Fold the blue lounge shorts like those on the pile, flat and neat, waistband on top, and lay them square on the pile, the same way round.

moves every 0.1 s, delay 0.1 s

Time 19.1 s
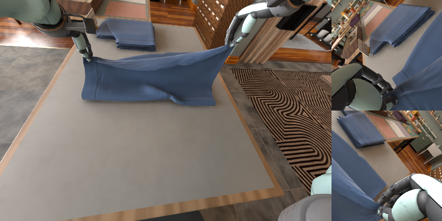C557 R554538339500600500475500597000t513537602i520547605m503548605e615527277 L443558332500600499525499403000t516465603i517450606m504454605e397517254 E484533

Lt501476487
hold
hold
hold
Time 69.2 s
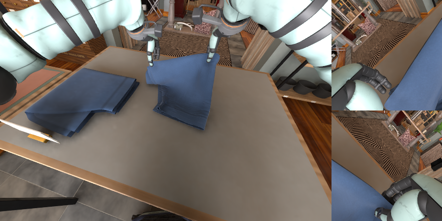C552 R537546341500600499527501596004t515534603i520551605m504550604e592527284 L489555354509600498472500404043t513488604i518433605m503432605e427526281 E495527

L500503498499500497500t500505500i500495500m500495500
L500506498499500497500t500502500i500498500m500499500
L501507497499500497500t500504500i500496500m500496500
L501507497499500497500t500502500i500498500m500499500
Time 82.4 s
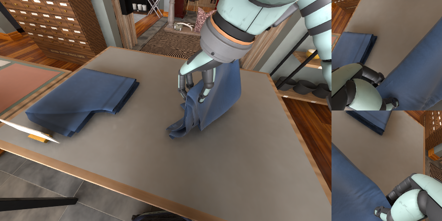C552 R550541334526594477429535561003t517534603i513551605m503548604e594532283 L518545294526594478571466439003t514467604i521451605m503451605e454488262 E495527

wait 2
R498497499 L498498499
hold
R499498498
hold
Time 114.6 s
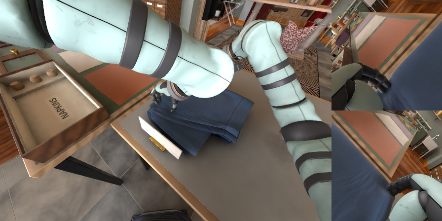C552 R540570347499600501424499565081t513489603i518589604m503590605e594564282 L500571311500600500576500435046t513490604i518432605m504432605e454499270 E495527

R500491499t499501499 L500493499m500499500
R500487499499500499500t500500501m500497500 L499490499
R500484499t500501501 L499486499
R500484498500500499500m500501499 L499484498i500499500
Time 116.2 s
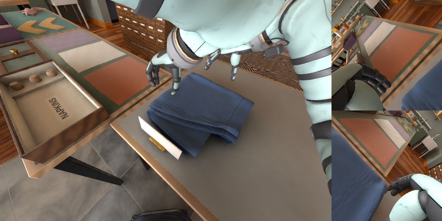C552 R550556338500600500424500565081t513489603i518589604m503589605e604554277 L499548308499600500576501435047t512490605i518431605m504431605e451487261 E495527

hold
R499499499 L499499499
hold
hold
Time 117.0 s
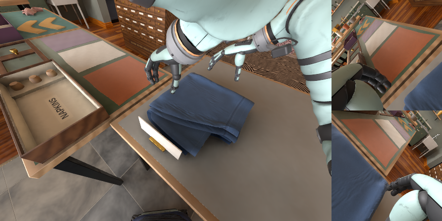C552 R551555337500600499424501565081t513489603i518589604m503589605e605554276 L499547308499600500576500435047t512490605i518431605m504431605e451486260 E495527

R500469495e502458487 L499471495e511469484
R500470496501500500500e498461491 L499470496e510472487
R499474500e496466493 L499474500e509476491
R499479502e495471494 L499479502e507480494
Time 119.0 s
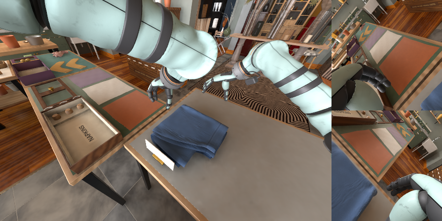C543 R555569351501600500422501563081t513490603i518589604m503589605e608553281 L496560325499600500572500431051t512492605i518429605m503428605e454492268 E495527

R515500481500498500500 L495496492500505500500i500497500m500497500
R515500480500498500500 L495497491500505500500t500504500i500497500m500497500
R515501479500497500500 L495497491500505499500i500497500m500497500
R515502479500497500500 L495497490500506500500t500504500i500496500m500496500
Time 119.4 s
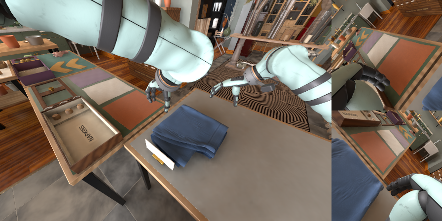C543 R562570343501600501420500560081t513490603i518589604m503589605e616552273 L494559322500600500567500425059t512496605i518425605m503425605e450490266 E495527

R516502479499497500500 L495497490500506500500t501504500i500496500m500496500
R516502479499497500500 L495497490500506500500i500496500m500496500
R516504479500497500500 L495498490500506500500t500504500i499496500m500496500
R515505479500497500500 L495498491500506500500t500504500i499496500m500496500
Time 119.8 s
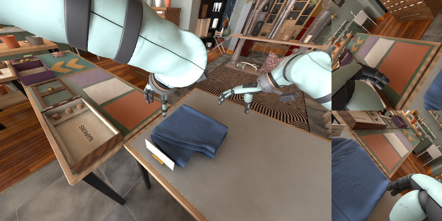C543 R569572334500600501418500557081t513490603i518589604m503589605e623550264 L492559318500600500559501419067t513500605i518421605m503421605e445488265 E495527

R515506479499497500500 L495497491500506500500t500504500i500497500m500496500
R514507479499497500500 L495497490500505500500t500504500i500497500m500496500
R513509480 L496497490499505500500t500503500i500497500
R513509481500497500500 L496497491499505500500t500503500i500497500m500496500
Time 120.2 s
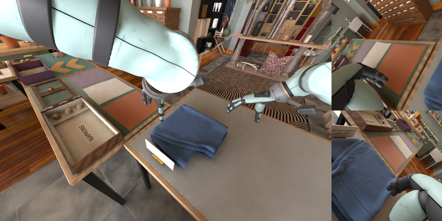C543 R576575325500600500415500553081t513490603i518589604m503589605e628547252 L491558315500600500552501415077t513506605i518416605m503416606e440487263 E495527

R511509482500497500500 L495498492500505500500
R510509483499497499500 L495498493500505500500t500503499i500498499m500497500
R509509485 L496498493500504500500
R508508486500498500500 L497498493500503499500t500503499i500497499m500498500
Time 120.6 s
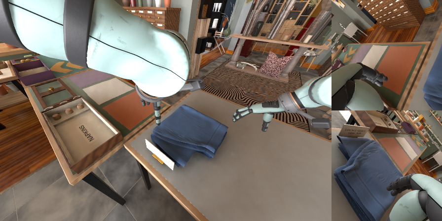C543 R581580319501600500413500549081t513490603i518589604m503589605e630542243 L489558312500600500545500411081t512508604i518414605m503412606e436487263 E495527

R507507487500498500500 L498497494500503500500
R505505489500498500500 L498498496500503500500
R502502494 L498498498
R500499497
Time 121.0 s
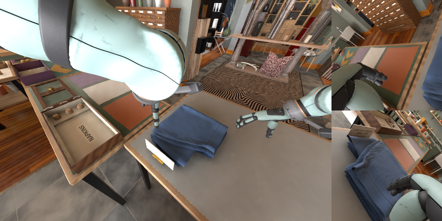C543 R584584314500600501412500547081t513490603i518589604m503589605e632546238 L488558310500600500541500409081t512511603i518411604m503411606e433486262 E495527

hold
L499499498
hold
hold
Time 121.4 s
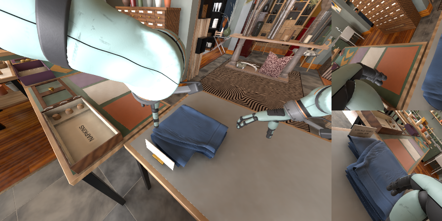C543 R584584314500600500412500547081t513490603i518589604m503589605e632546238 L488558310500600500541500409081t512511603i518411604m503411606e433486262 E495527

R500499498
hold
hold
R500493496500502500500
R501488494500505500500
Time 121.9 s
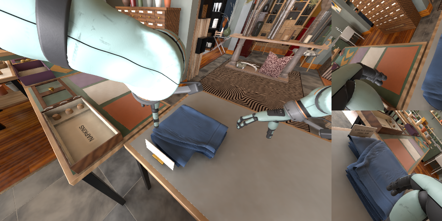C543 R584584314500600500412500547081t513490603i518589604m503589605e632546238 L488558310500600500541500409081t512511603i518411604m503411606e433486262 E495527

R501485493500506500500
R502483492500507500500
R502482491500508500500
R502480491500508500500
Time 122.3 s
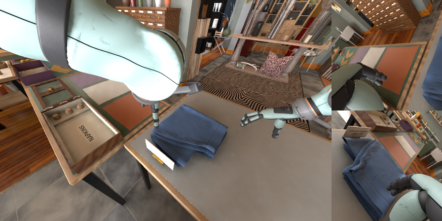C543 R585578312500600500416500555081t513490603i518589604m503589605e633547235 L488558310500600500541500409081t512511603i518411604m503411606e433486262 E495527

R502479491500508500500
R502479491499509500500
R502479491499509500500
R502479491500508500500
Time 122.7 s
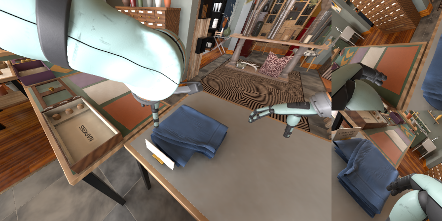C543 R586570309500600500424500565081t513489603i518589604m503589605e633548232 L488558310500600500541500409081t512511603i518411604m503411606e433486262 E495527

R502481492500508500500
R502483493500507499500
R501485493500506499500
R501488494500505500500
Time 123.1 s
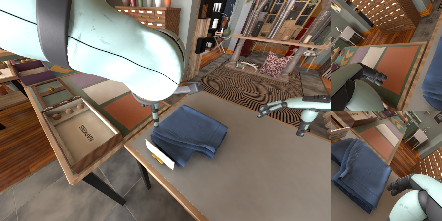C543 R588562306500600500433500574081t513489603i518589604m503589605e634548230 L488558310500600500541500409081t512511603i518411604m503411606e433486262 E495527

R500492496
hold
R499498499
hold
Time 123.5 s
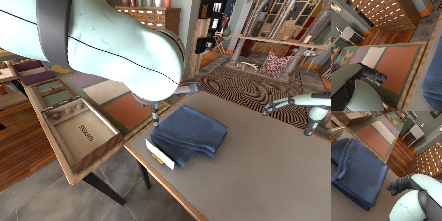C543 R588559304500600500436500577081t513490603i518589604m503589605e634547229 L488558310500600500541500409081t512511603i518411604m503411606e433486262 E495527

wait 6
R498498499
hold
R499498499
hold
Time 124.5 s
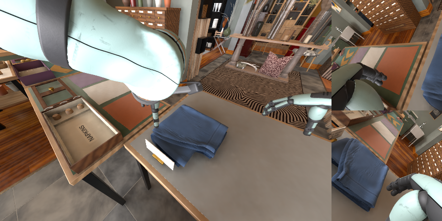C543 R588559304500600500436500577081t513490603i518589604m503589605e634547229 L488558310500600500541500409081t512511603i518411604m503411606e433486262 E495527

hold
hold
hold
hold
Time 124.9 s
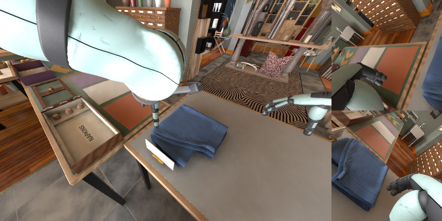C543 R588559304500600500436500577081t513490603i518589604m503589605e634547229 L488558310500600500541500409081t512511603i518411604m503411606e433486262 E495527

hold
hold
hold
hold
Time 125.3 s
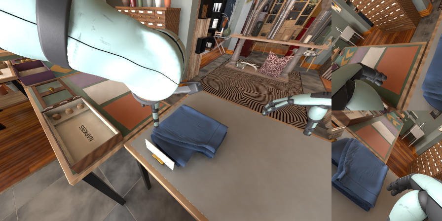C543 R588559304500600500436500577081t513490603i518589604m503589605e634547229 L488558310500600500541500409081t512511603i518411604m503411606e433486262 E495527

done
